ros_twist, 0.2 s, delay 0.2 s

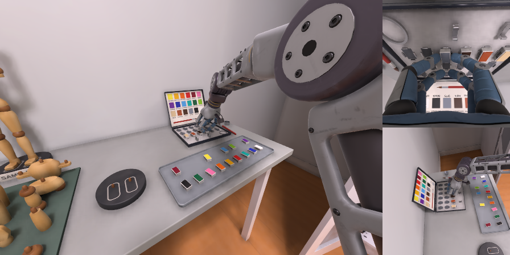R 912 347 32, 30 31 -90, -73 68 -1, 18, tips 18 -18 147, 18 16 146, -18 11 144, -18 -10 144. Base. Head 18 24. Camera 300 219 303, 87 29 -40, 31 -95 0

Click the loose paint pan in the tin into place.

twist: {linear: {x: 0.008, y: -0.008, z: 0.056}, angular: {x: 0.04, y: 0.02, z: -0.04}}
gripper: {position: 0.028}
thumb: {thumb_x: 0.000, thumb_y: 0.000, thumb_z: 0.000}
index: {index_x: 0.000, index_y: 0.000, index_z: 0.000}
middle: {middle_x: 0.000, middle_y: 0.000, middle_z: 0.000}
ring: {ring_x: 0.000, ring_y: 0.000, ring_z: 0.000}
cmd_vel: {linear: {x: 0.000, y: 0.000}, angular: {z: 0.00}}
head: {pan: 0.00, tilt: 0.00}
